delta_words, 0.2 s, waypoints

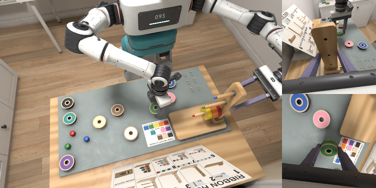R 71 727 326, 2 100 -2, 38 -2 -92, 62. L 363 603 303, -79 57 -21, -25 0 97, 60. Base. Camera 799, -1 88 48, 100 1 0

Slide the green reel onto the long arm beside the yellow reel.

R right 60 up 20 near 40 tipaway 14 cw 4 tipright 37 close 10 L right 1 tipright 1 close 10 B500500500
